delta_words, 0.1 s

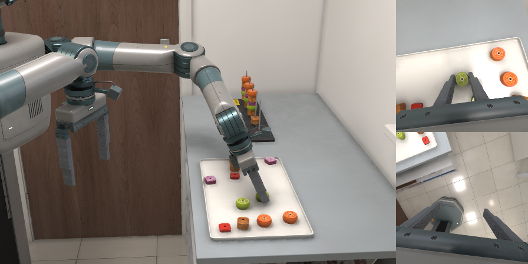R -260 569 1067, 0 100 0, -41 0 -91, 128. L 196 801 1327, 41 91 2, 6 0 -100, 40. Base. Camera 1644, 0 41 91, 100 0 0

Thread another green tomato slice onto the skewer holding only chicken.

R right 0 L up 2 tipaway 0 close 4 B500500500
